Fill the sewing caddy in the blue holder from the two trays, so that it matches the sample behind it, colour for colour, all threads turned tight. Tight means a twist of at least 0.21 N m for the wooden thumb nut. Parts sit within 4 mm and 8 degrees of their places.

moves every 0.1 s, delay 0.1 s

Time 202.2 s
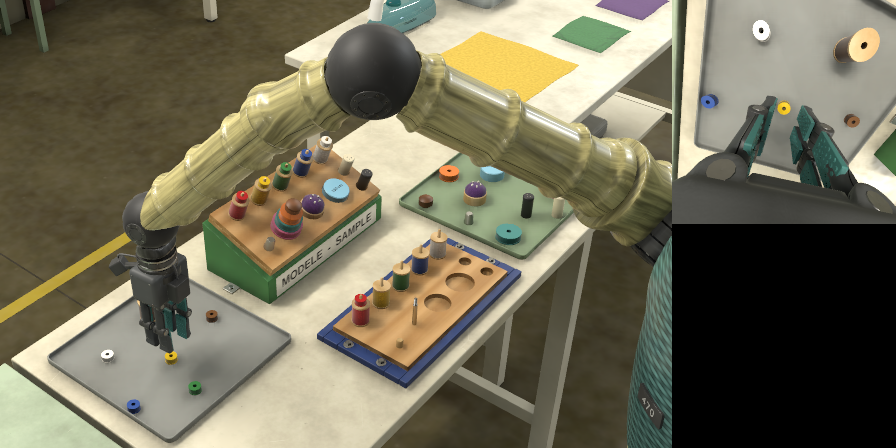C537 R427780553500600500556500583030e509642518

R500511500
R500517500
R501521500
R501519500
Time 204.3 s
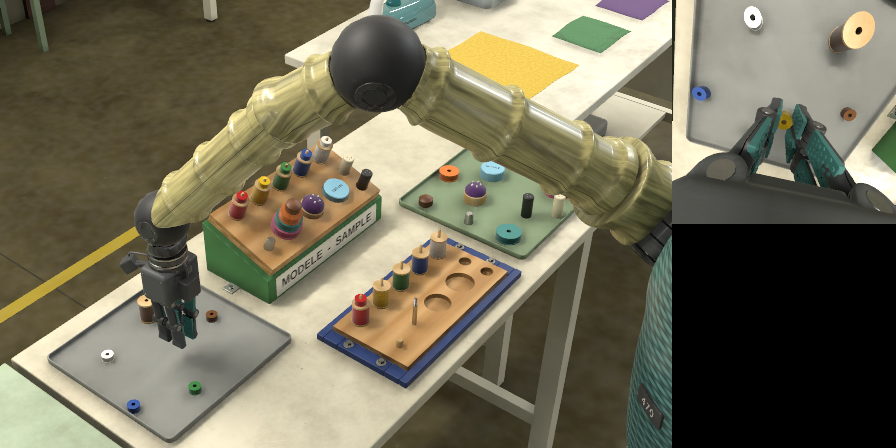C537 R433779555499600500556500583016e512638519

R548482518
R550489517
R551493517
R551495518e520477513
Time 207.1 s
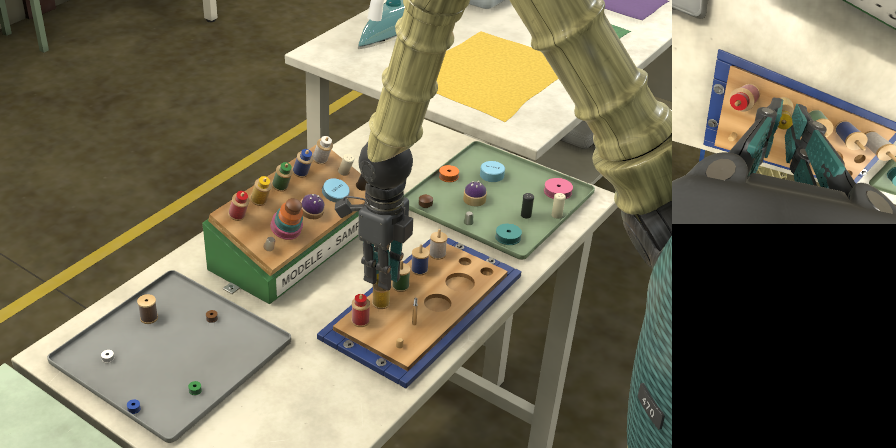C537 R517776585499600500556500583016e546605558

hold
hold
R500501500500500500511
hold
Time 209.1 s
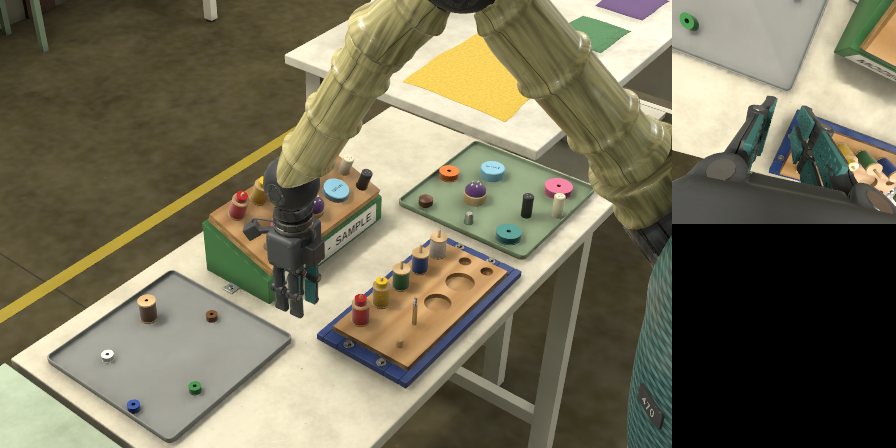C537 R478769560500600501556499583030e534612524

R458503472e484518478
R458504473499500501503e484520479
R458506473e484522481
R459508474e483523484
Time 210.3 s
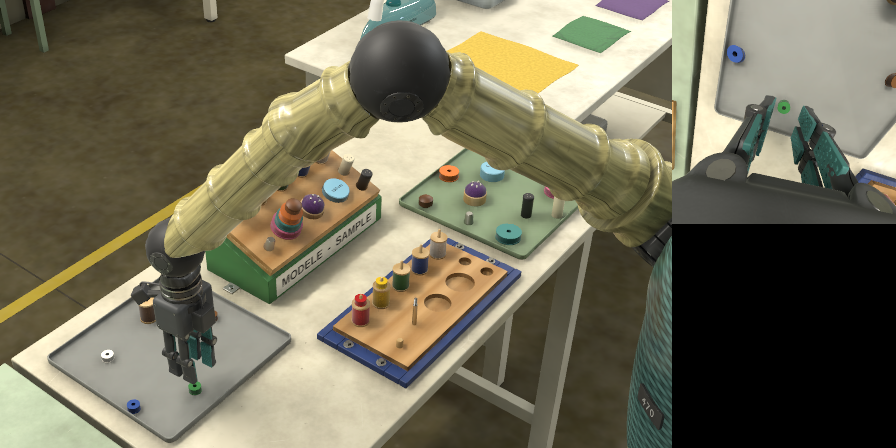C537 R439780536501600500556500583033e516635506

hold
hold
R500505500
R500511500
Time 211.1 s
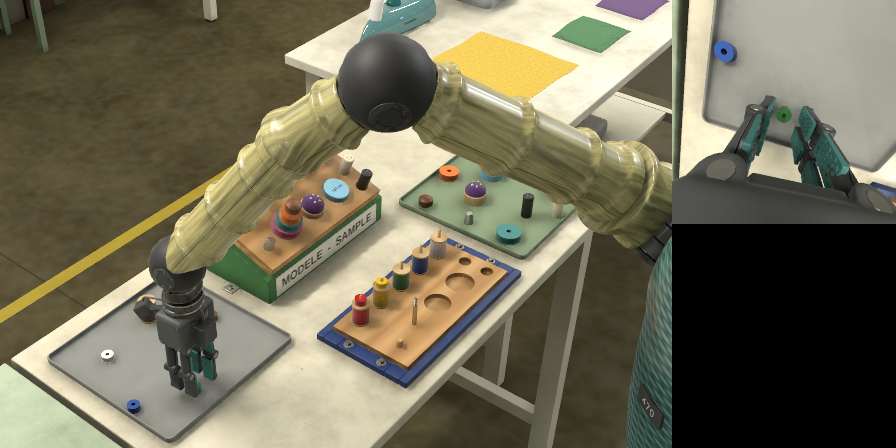C537 R439789536500600500556500583033e512640507

R501508500
R501504500
hold
hold
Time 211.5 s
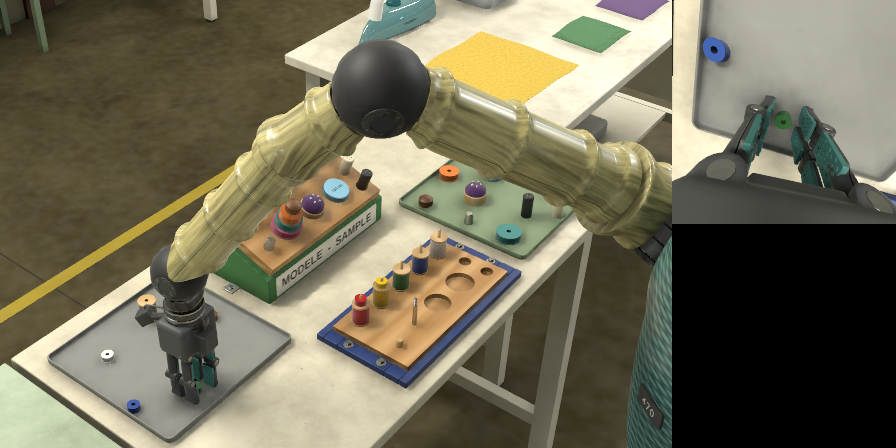C537 R439792536500600500556500583033e511642508

R500500499500500500467
hold
hold
hold
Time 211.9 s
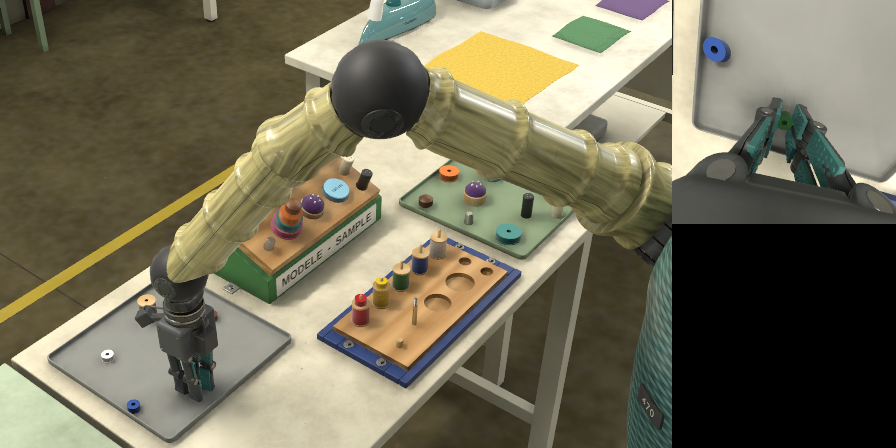C537 R439792536500600500556500583016e510642508

R501498500
R501492500
R501485501
R505477503
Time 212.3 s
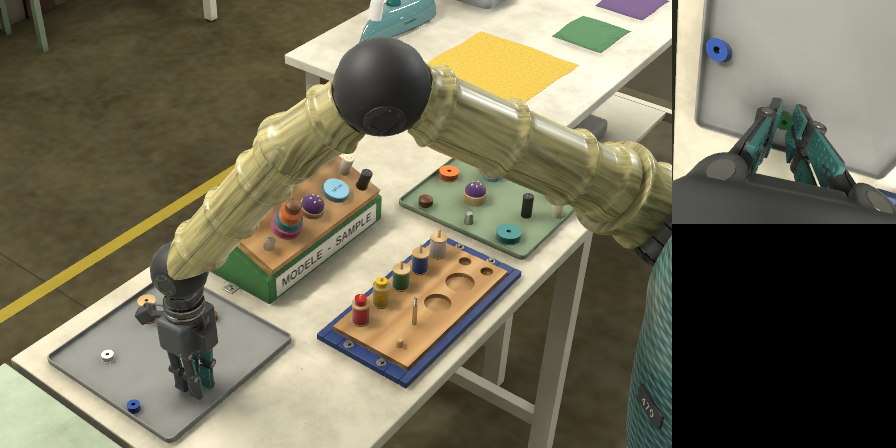C537 R439790536500600500556500583016e511641508

R510471506
R520467514e520472503
R531469522e523468508
R538476526e522469515
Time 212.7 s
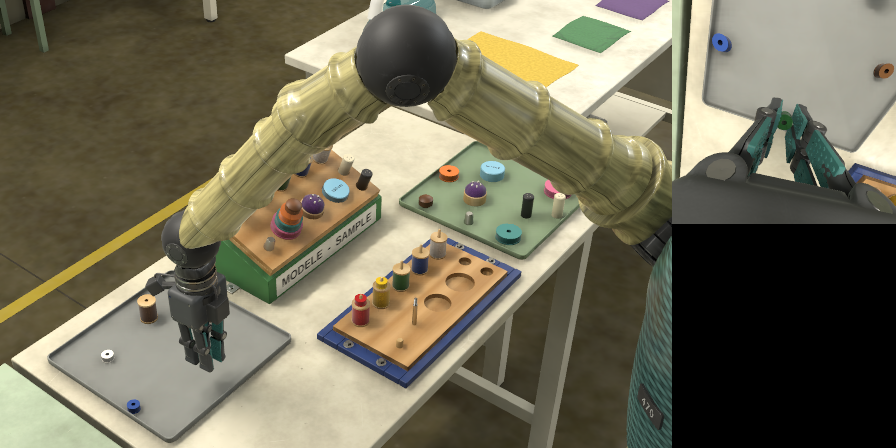C537 R446777541500600500556500583016e518632509

R541483529e521472518
R543488530e519475520
R544491531
R543494530
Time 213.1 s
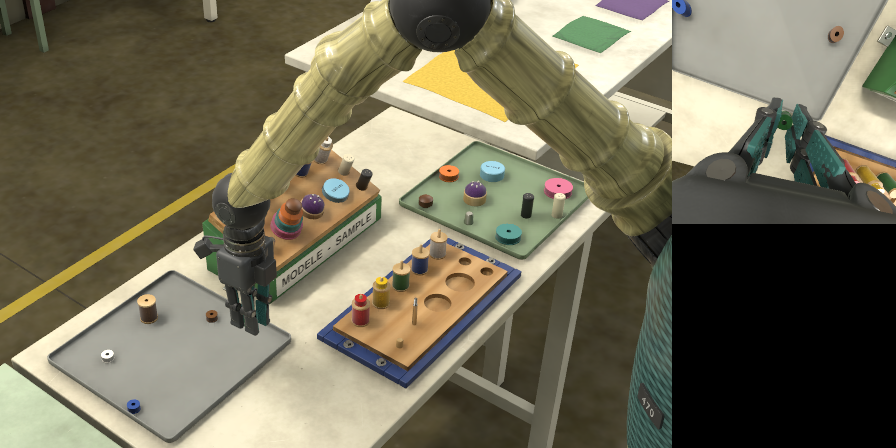C537 R464770553500600500556500583016e528619517

R544496531
R544498531
R544499530
R544500530
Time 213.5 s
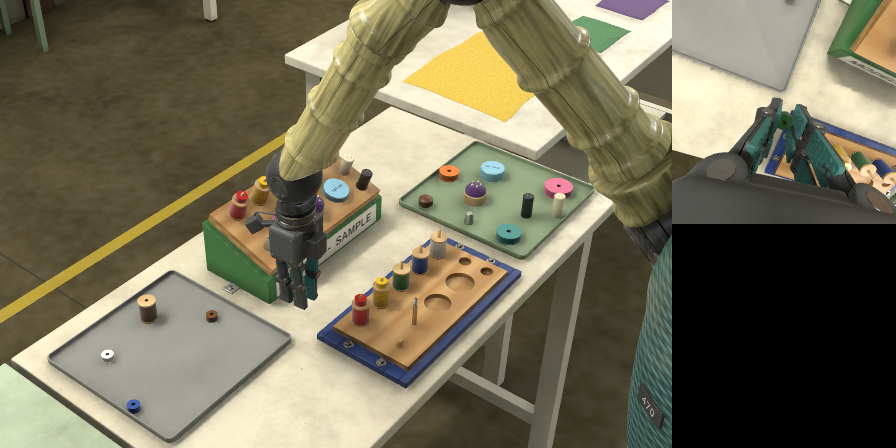C537 R483769567500600500556500583016e535610530

R543500531
R543500531
R543500531
R543501530e517493527
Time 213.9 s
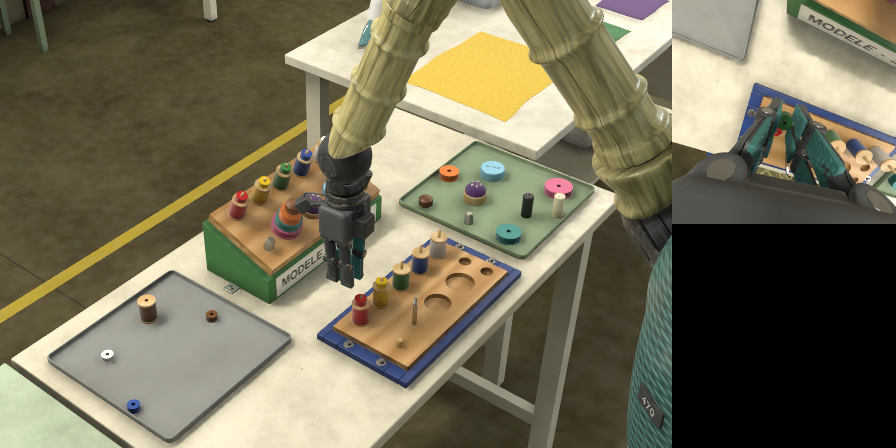C537 R503769580500600500556501583016e543604544

R541502529e516494526
R536502525e513496524
R529502521e511497520
R522503515e507499514
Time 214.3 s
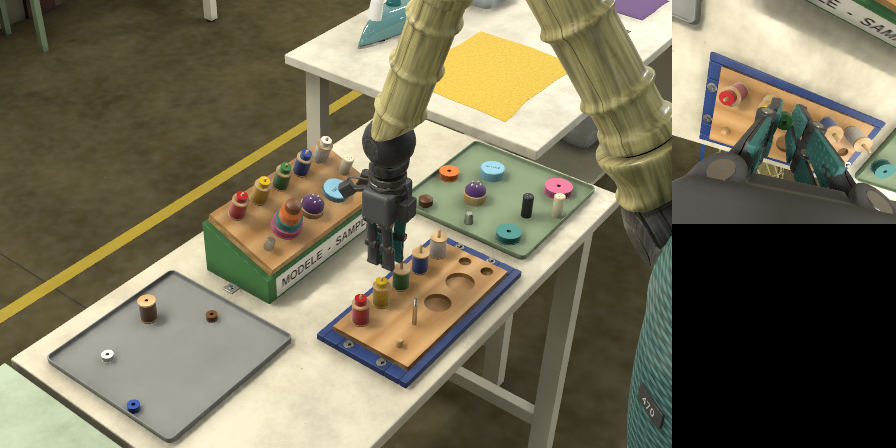C537 R520770592500600499556501583016e552601558

R515503511e503501510
R508503506e500501506
R504503503e499501504
Re499501501
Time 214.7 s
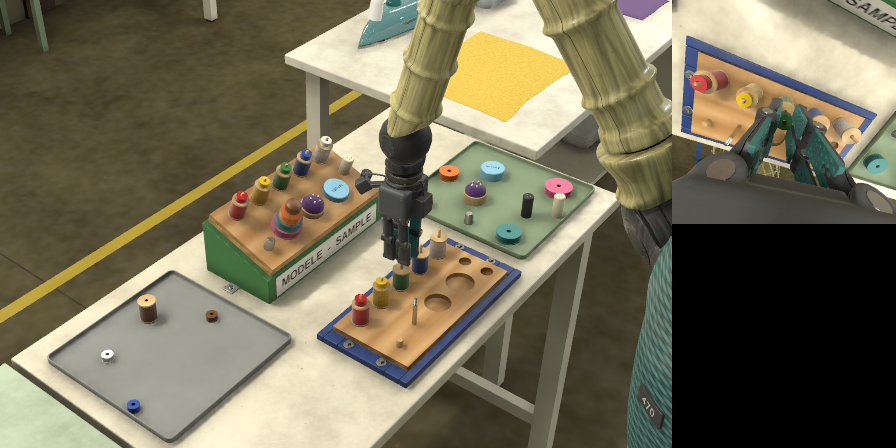C537 R526771596500600500556500583016e554601564

R501500500
hold
hold
R500501499500500501500
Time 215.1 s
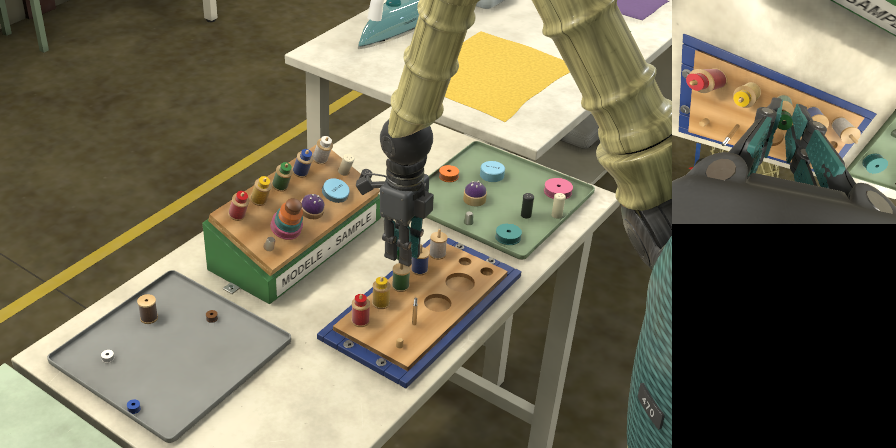C537 R526771597500600500556500583016e554602564

R500503499
R500504499
R500505499
R500509499
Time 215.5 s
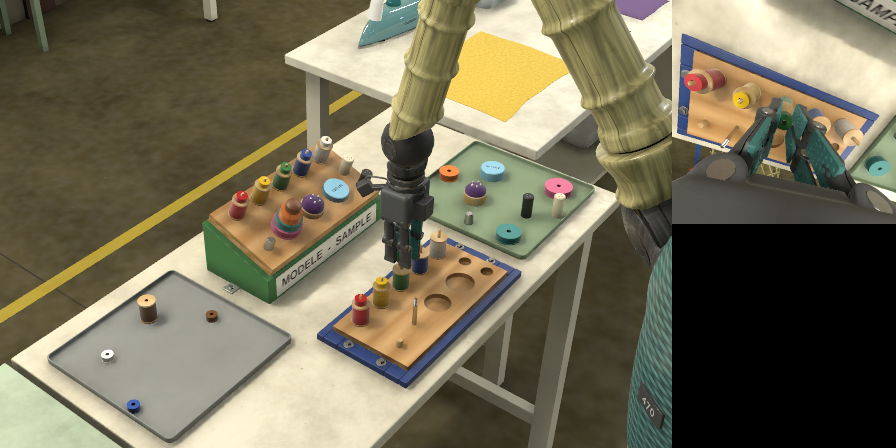C537 R526773596500600500556500583016e554602566

R500512500
R500510500
R500506500
hold
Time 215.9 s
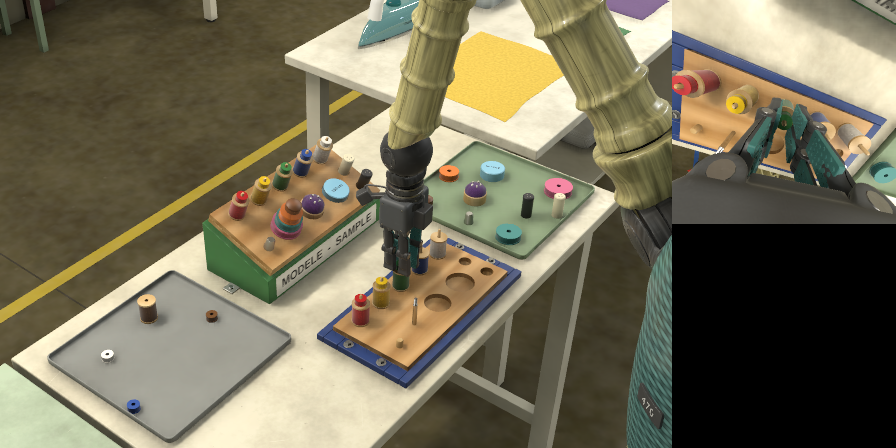C537 R526777597500600500556500583016e551605569

hold
R500500499500500500510
hold
hold
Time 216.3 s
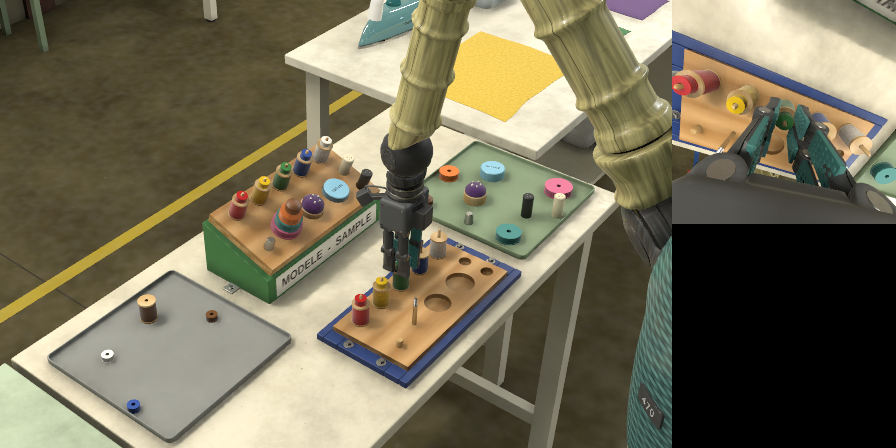C537 R526778596499600500556500583026e551605570

R501500500
R501496500
R500490500
R496485497500498500500
R489482492500495500500
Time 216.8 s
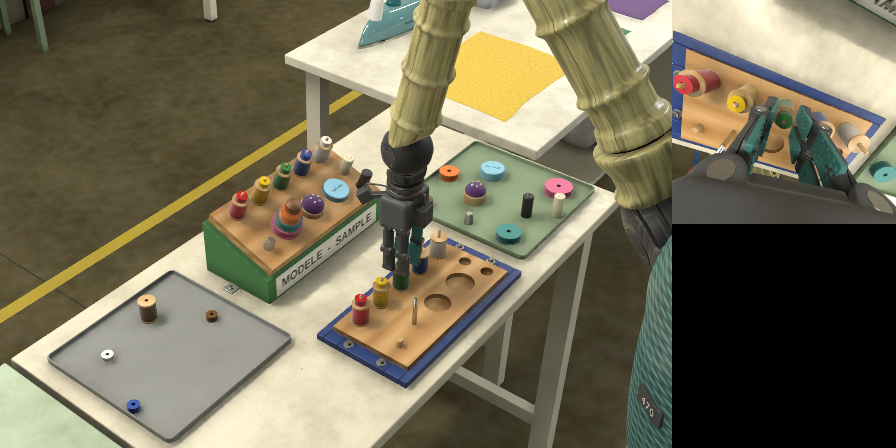C537 R526776597499600500556500583026e552604569

R478486485500491500500
R465492478500487500500
R458496474500484500500
R457498473500483500500
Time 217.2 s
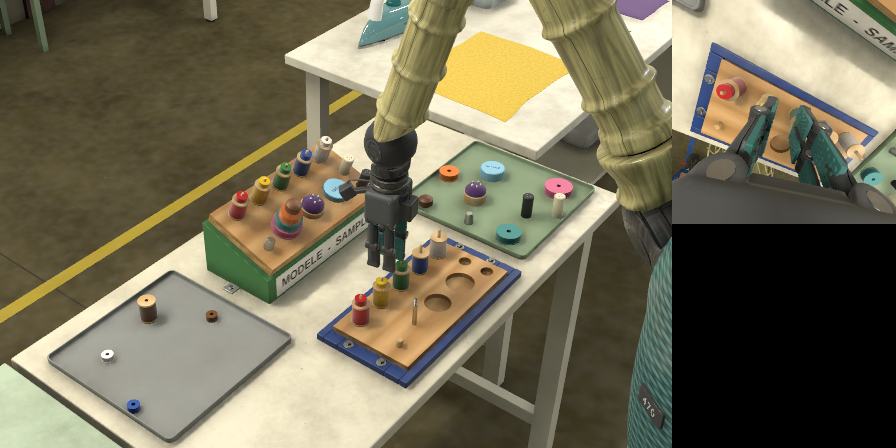C537 R516770590499600500544500590026e552602559

R458498472500483500500
R457498472500484501500e484508481
R456499473499484501503e484509484
R456500473499483500500e485510488
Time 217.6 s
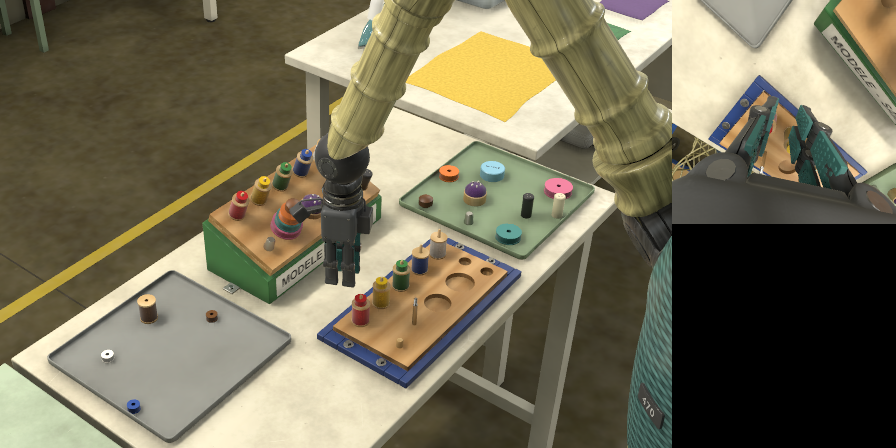C537 R497769578500600501520499598026e544605549

R457500473500483500500e485510490
R457500473500483501500e485510490
R457500472499483501500e484512491
R457500472499483501500e484513492
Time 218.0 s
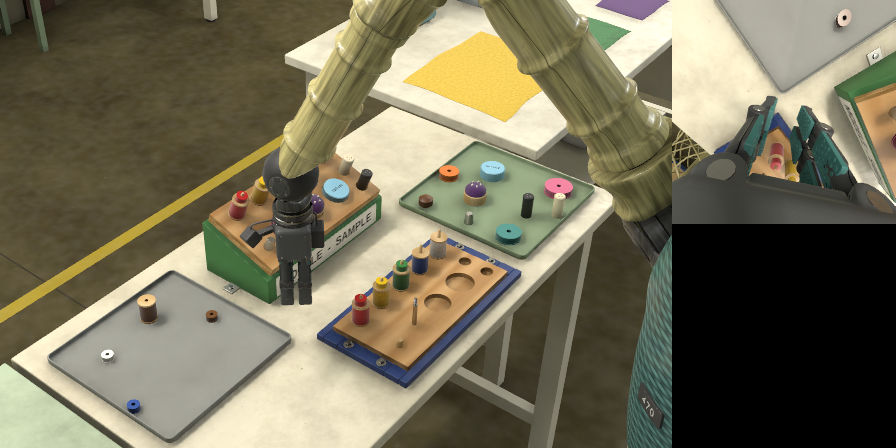C537 R477769566500600501494499600029e537610543

R457500473500483501500e484514493
R458501473500484500500e483516494
R457502473499484500503e482517495
R456502473499483501500
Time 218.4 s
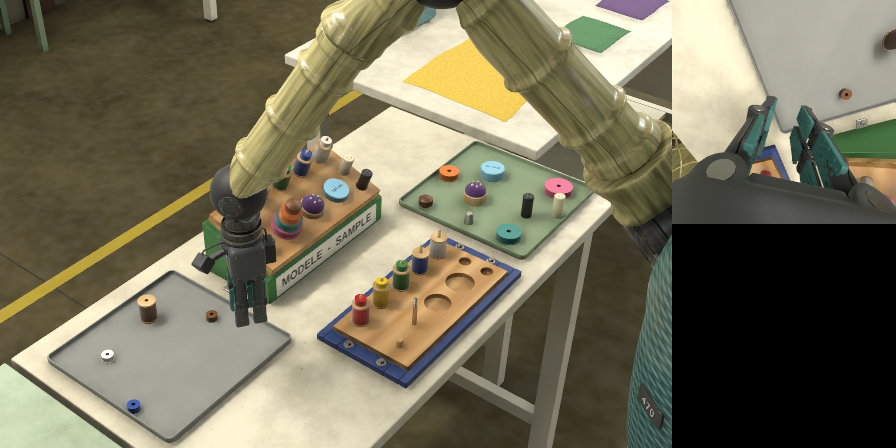C537 R458769554500600501468500595029e529616538

R457504473500483501500
R458505473500484501500
R458506473499484500500
R458508474499484500500
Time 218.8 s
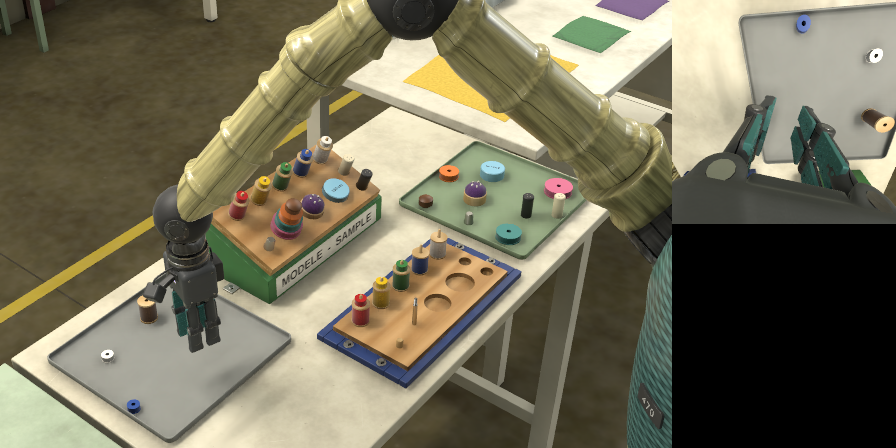C537 R439771542500600501445500584032e520625535

R463511478500485501500
R470512481500487501500
R478512485500490501500
R487512491500493501500
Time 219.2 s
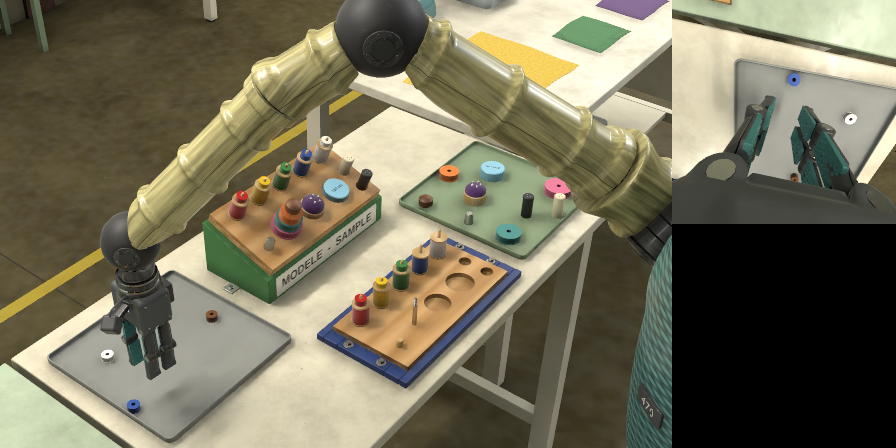C537 R422775532501600501427500569032e511637534

R494511495499496501500
R497507499499497501500
R499503500
R501501499
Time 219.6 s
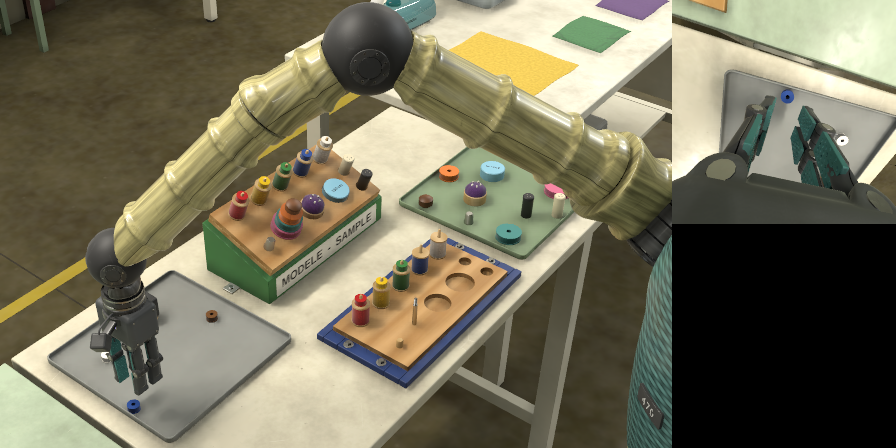C537 R418780530500600500422500563032e508642534

R501500499
hold
hold
R500505500
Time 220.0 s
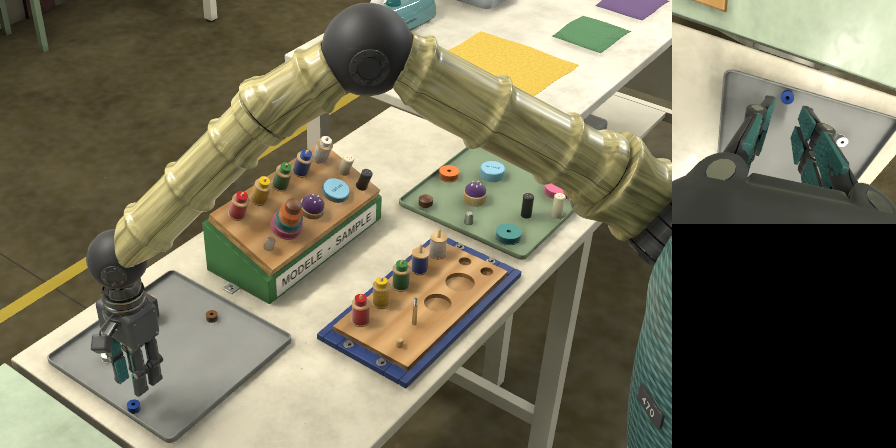C537 R418780529500600500422500563032e507643534

R500511499
R500517499
R500520500
R501519500
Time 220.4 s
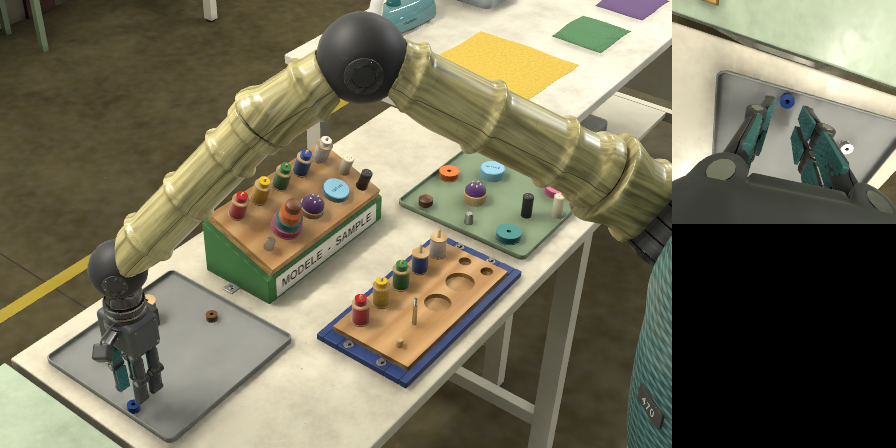C537 R418786529500600500422500563032e506645534

R501514500
R500508499
R501504499
hold
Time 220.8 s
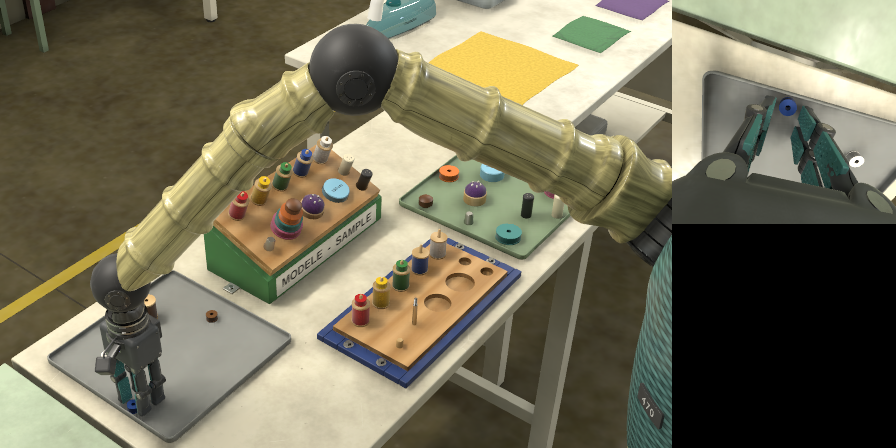C537 R418791529500600500422500563032e503650534

hold
R500500500500500500467
R500500500
hold
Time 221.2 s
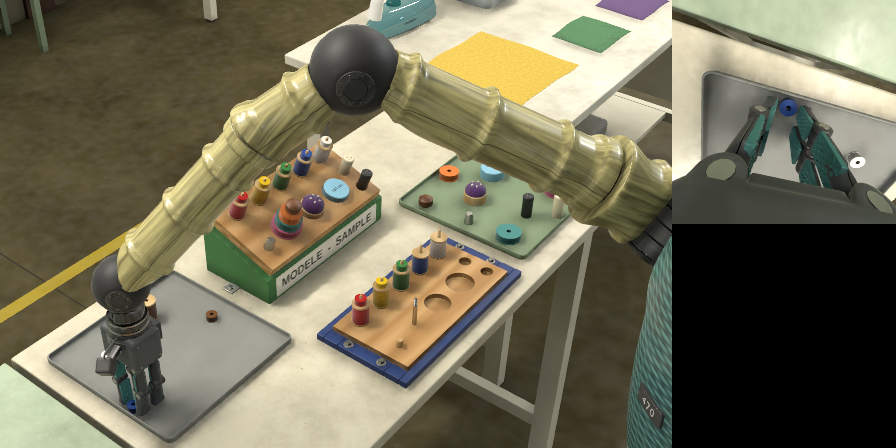C537 R418792529500600500422500563020e503650534

hold
R501498500
R500492500
R501485500
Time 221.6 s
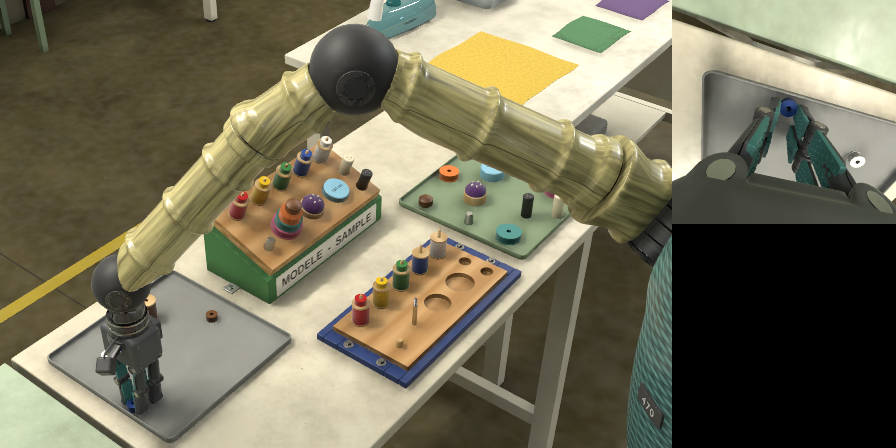C537 R418791529500600500422500563020e503650534

R505477502
R511470507
R523469515e520468507
R534472523
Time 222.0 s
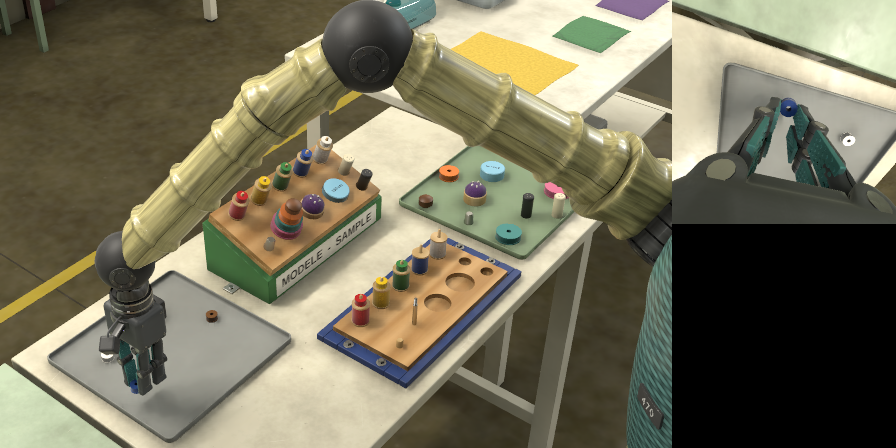C537 R422780532500600500422500563020e508642535

R540478528
R543484530
R544489531
R544491531
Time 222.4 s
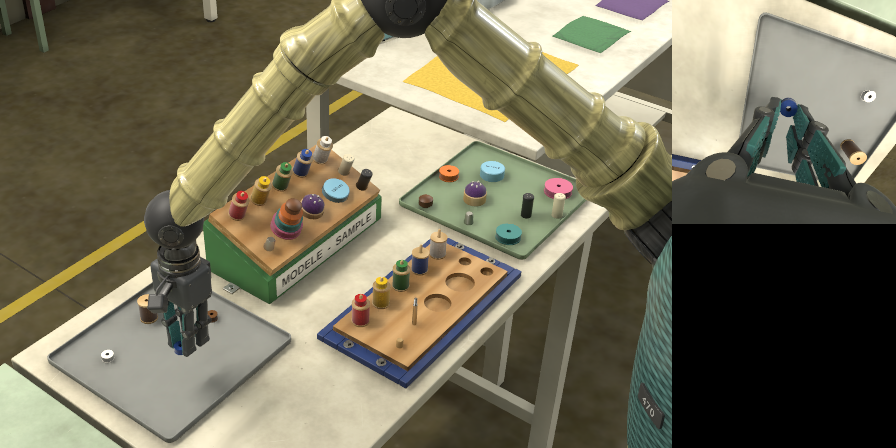C537 R440772544499600500422500563020e519627543

R545493530
R545494531
R545496531
R545498531
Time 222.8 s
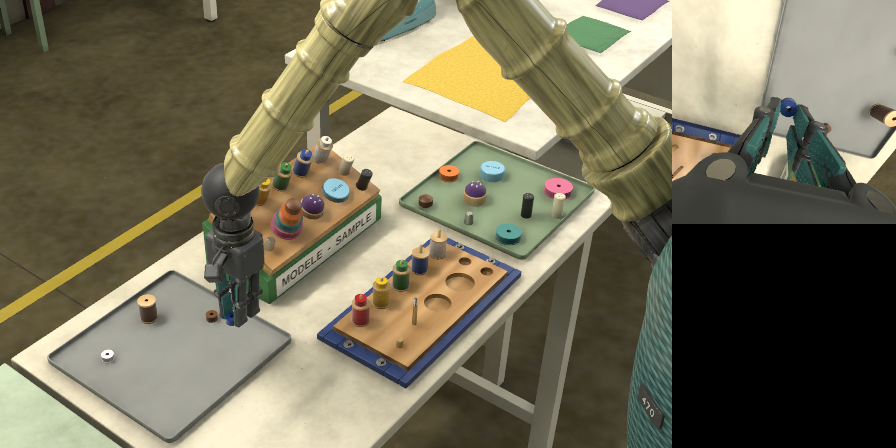C537 R459769558499600500422500563020e530616553

R545499531
R545499531
R545499531
R545499531
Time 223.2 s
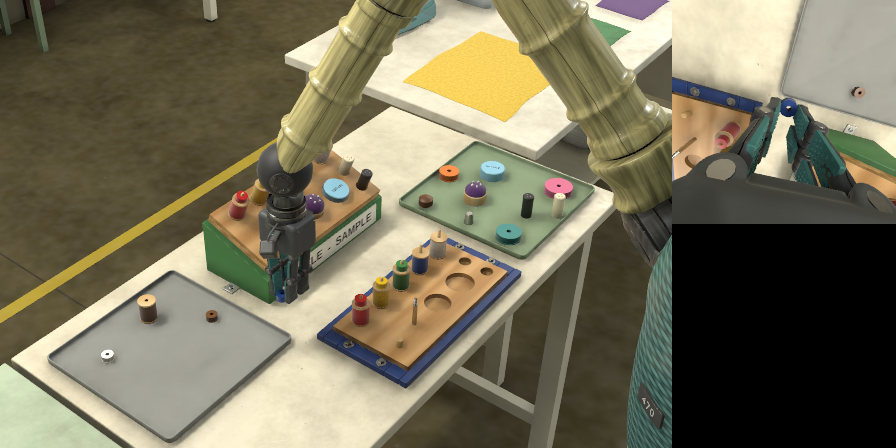C537 R479769572499600500422500563020e541610563

R545499531
R545500531e523490515
R544500530e522491514
R544500530
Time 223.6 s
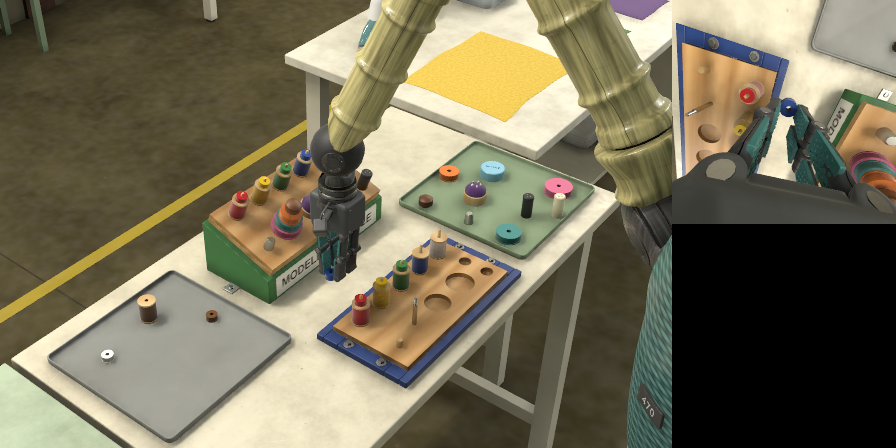C537 R500769585499600499422500563020e553605573

R545500531
R545500531
R543501530
R541502529
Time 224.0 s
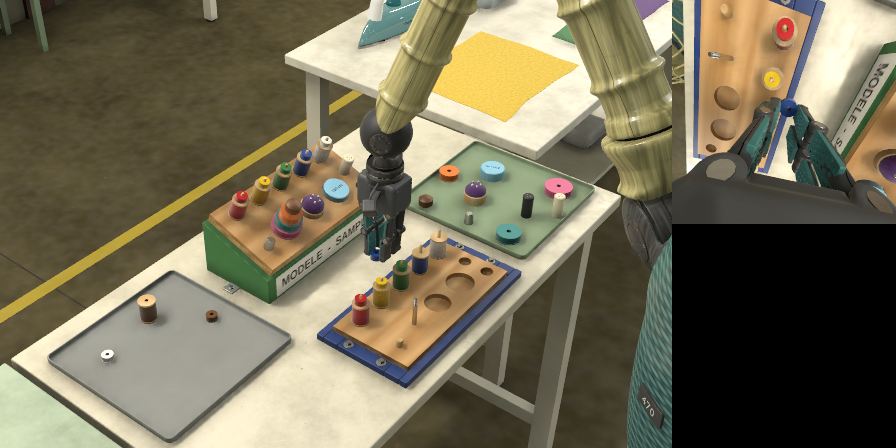C537 R520769599499600499422500563020e565602582

R536502526
R530502521
R522502516
R515502511
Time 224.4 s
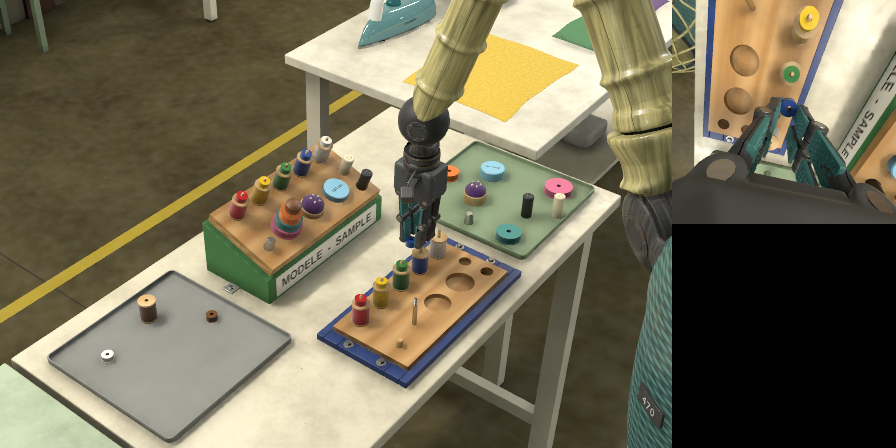C537 R535770609500600499422500563020e575601590

R509502507
R505502503
R502501501
hold
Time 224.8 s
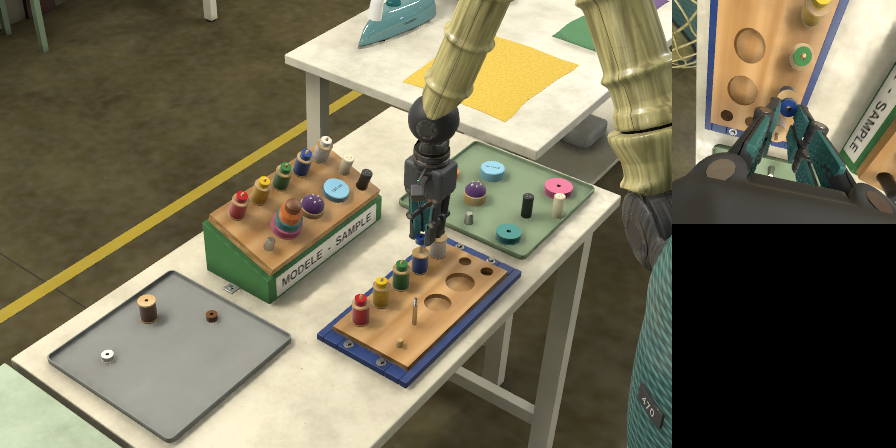C537 R538771612500600500422500563020e577602592

hold
R500502500
R500504500500500501500
R500504500
R501505499
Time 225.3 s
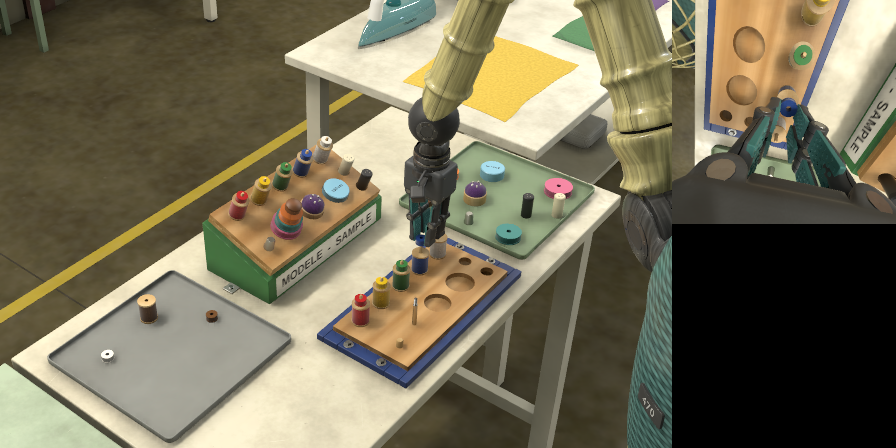C537 R538772612500600500422500563020e576602593

R501508499
R500511499
R500510500
R500506500
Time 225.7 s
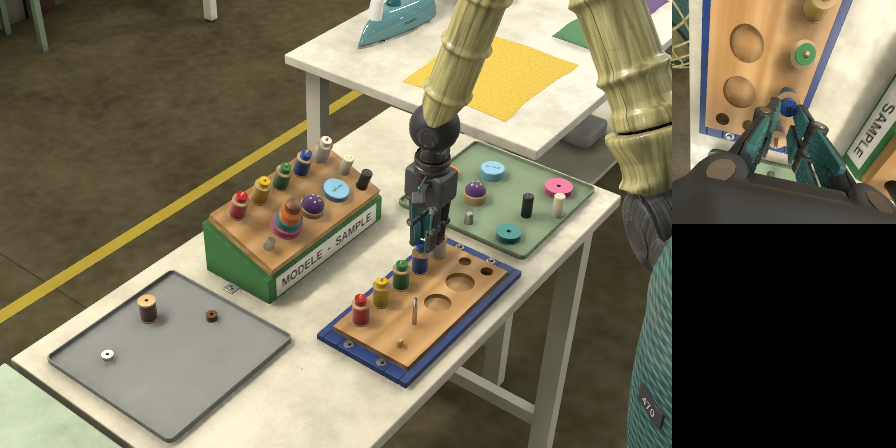C537 R538776612499600500422500563020e573605594

hold
hold
hold
hold
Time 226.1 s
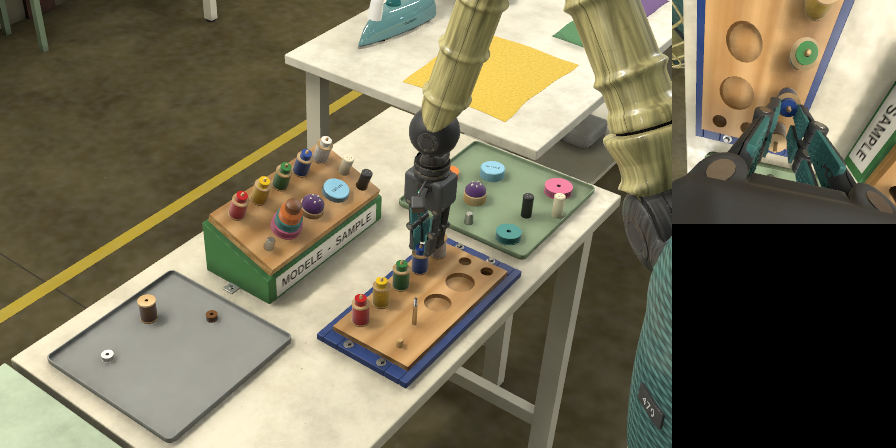C537 R538777612499600500422499563020e572606595

R500501500
hold
hold
R499501500500500500510
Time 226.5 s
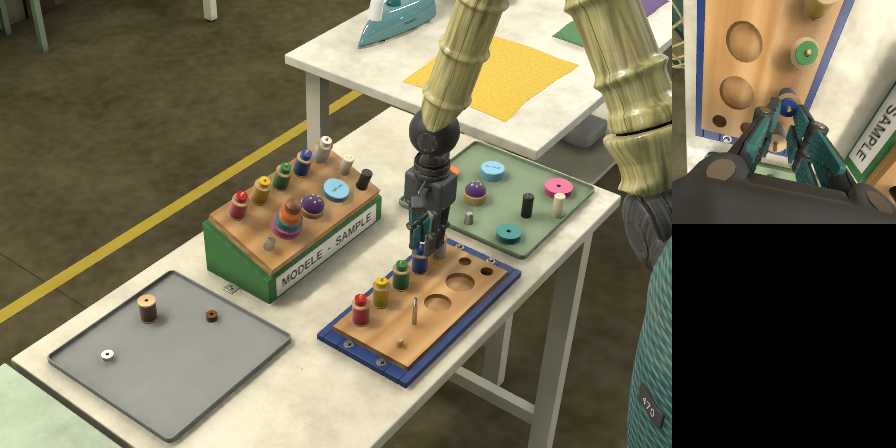C537 R538778612499600500422499563020e572606595

R500501499500500500507
R500501499
hold
R500495500
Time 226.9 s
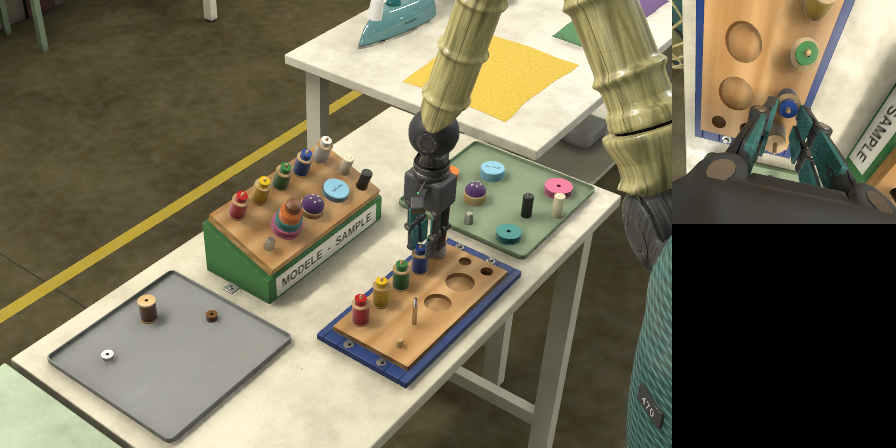C537 R538778612499600500422500563027e572606595

R500489500
R497485496
R490483489
R479486481500501500500
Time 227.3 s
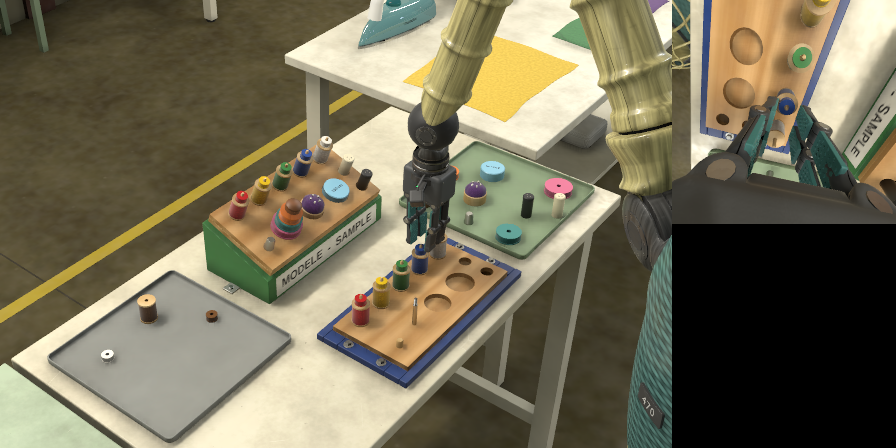C537 R537773611499600500422499563027e575603593

R468492472
R461496468500501499500
R459498468500502500500
R458498469
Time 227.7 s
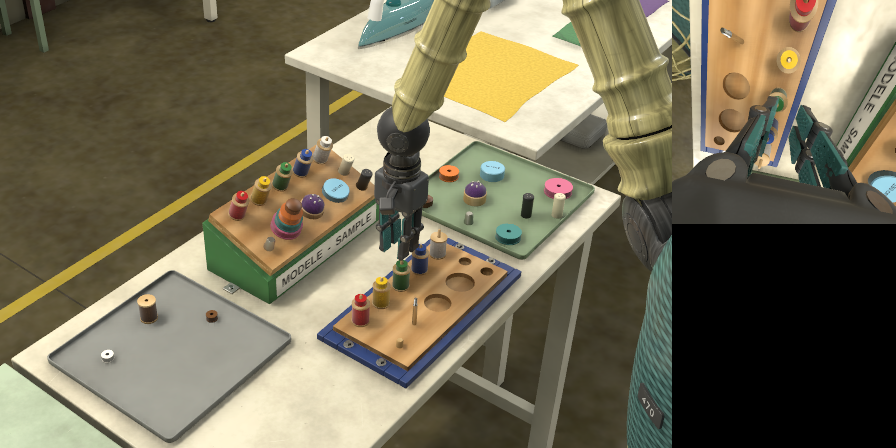C537 R522770599500600501423500564027e568601584

R458498469499501500500
R457499471499501500500
R455500472500501501500
R454500473500502501503
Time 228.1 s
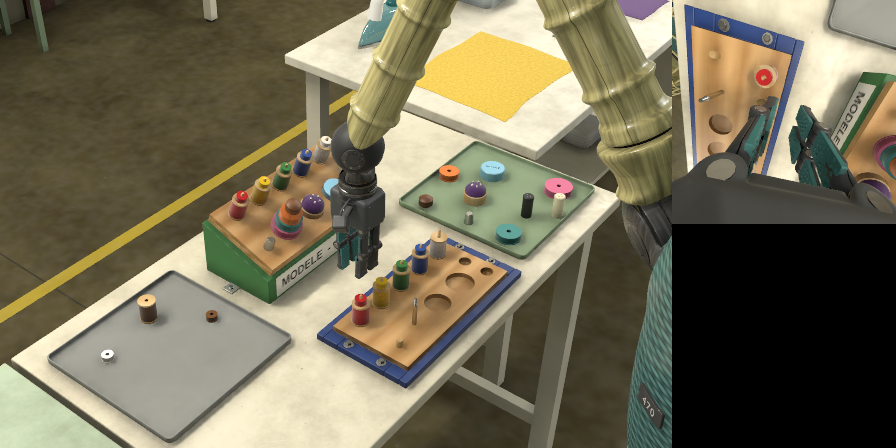C537 R503769586500600500424500565027e556603574

R454499474499502501503e476510481
R454499476e477511483
R453500478500501501500e477512485
R452500479e476514486
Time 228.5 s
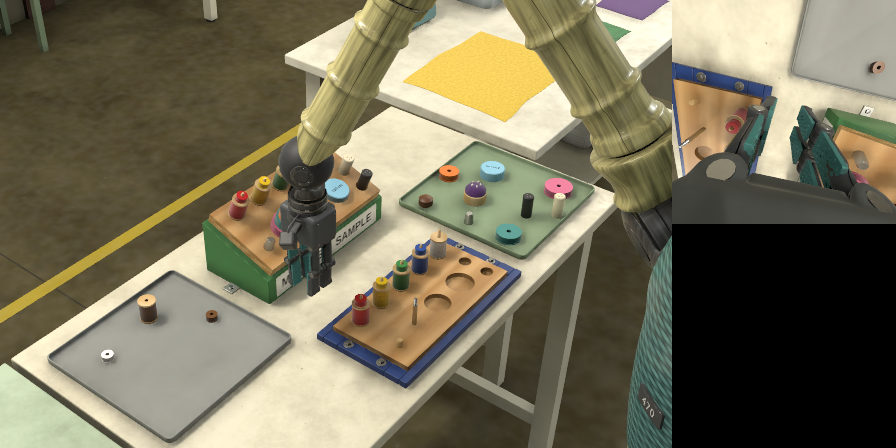C537 R483769575500600500426500567030e545608564

R451500480499501500500e476515487
R451500481e476517487
R451501483500501501500e477518488
R450501484500502501500
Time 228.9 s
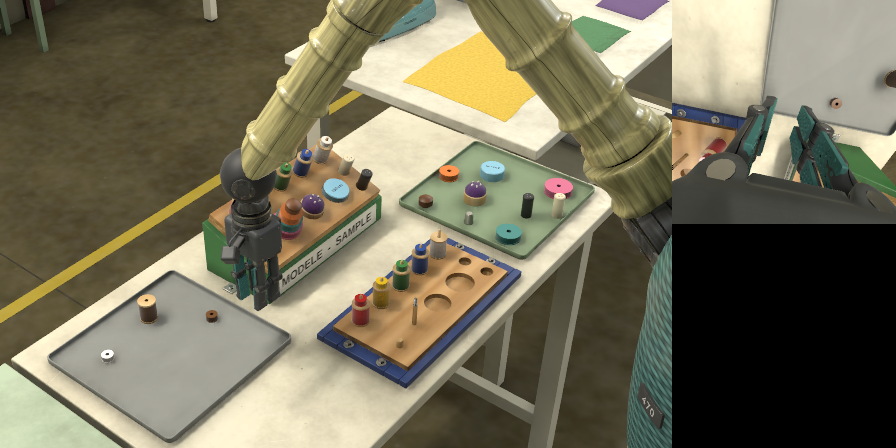C537 R461769566501600500427501568030e534615557

R450501485
R450502487500501501500
R450503489
R449504489500501501500
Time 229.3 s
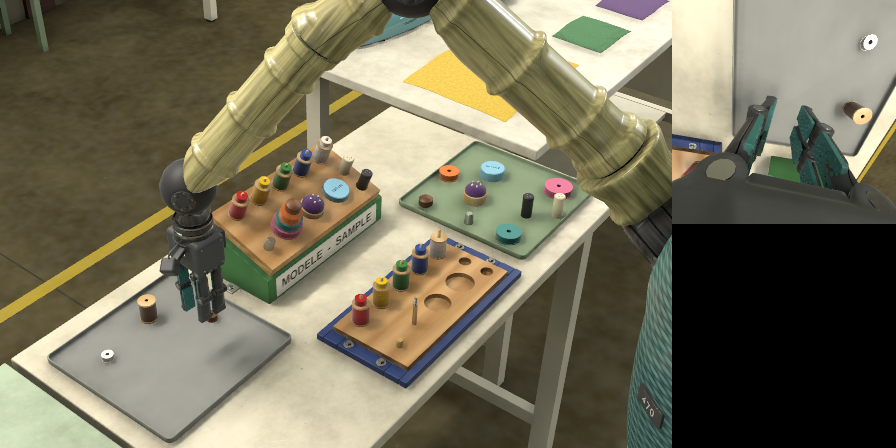C537 R439770560501600500428500570030e523624552

R449505491500502501500
R450506492
R451507493500501501500
R456509494500501501500
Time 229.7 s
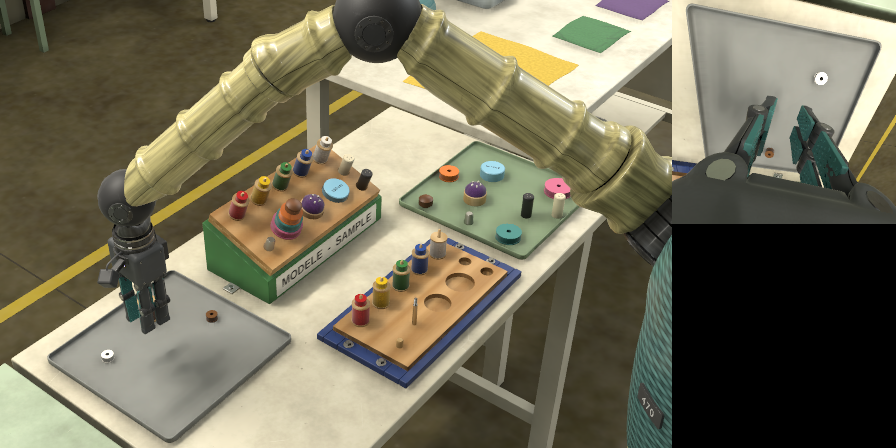C537 R416772556501600500430501571030e511638549

R463512497500501501500
R473512498
R483511499
R491509500
